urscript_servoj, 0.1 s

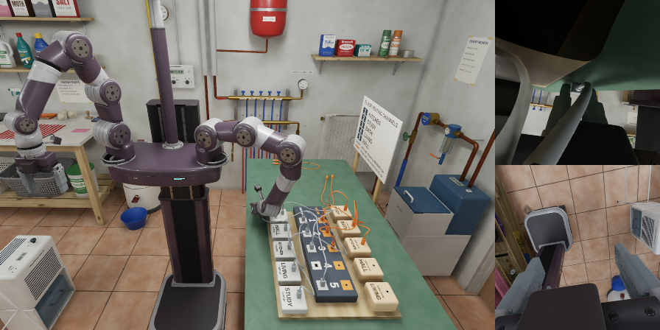R joints 31 -2 14 128 0 40 -31, 285 -324 318, 0 0 -100, 0 -100 0, 94. L joints 67 77 14 109 -67 44 23, -15 375 21, -79 -21 -58, 26 -97 -1, 20. Torso joints 896. Base. Camera 1032 324 823, -88 0 -48, 0 100 1
servoj([0.5434, -0.0352, 0.2430, 2.2325, -0.0003, 0.6998, -0.5433]) # right
rq_move(0) # right
servoj([1.1642, 1.3443, 0.2448, 1.9031, -1.1669, 0.7705, 0.4060]) # left
rq_move(201) # left
set_torso([0.896])
set_base([0.000, 0.000, 0.0000])

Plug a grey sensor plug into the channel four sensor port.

servoj([1.1651, 1.3462, 0.2445, 1.9013, -1.1667, 0.7711, 0.4046]) # left
rq_move(255) # left
